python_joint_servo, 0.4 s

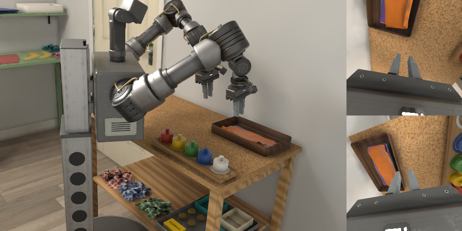R joints 131 19 -119 105 -60 25 -121, 535 -132 180, 16 8 -98, -87 -46 -18, 20. L joints 132 10 -112 111 -69 25 125, 480 99 181, 16 8 -98, -87 -45 -18, 20. Torso joints 594. Base. Camera -91 -1386 687, 25 90 -36, 97 -24 6
right.servo_j([2.287, 0.323, -2.071, 1.827, -1.054, 0.440, -2.117])
right.gripper.move(0.020)
left.servo_j([2.307, 0.176, -1.953, 1.939, -1.202, 0.441, 2.186])
left.gripper.move(0.020)
torso.move(0.594)
base.move(0.000, 0.000, 0.000)

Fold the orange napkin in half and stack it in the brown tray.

right.servo_j([2.320, 0.335, -2.051, 1.854, -1.070, 0.466, -2.098])
right.gripper.move(0.060)
left.servo_j([2.338, 0.184, -1.927, 1.962, -1.215, 0.473, 2.204])
left.gripper.move(0.060)
base.move(0.000, 0.000, -0.001)
